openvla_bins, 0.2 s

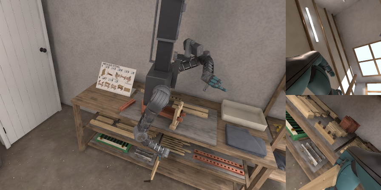R 157 603 1703, -9 84 53, 2 -53 85, 34, tips 15 14 124, 15 81 125, 6 45 62, -10 43 55. L 464 -36 1017, 49 49 -72, 72 23 65, 22, tips 16 -21 124, 15 -72 125, 7 -43 74, -10 -40 66. Base. Camera 1811, 9 -85 -52

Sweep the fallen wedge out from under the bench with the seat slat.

130 129 126 128 129 129 51 128 128 128 128 128 128 128 128 128 128 128 128 128 128 128 128 128 128 58 128 128 128 128 128 128 128 128 128 128 128 128 125 127 129
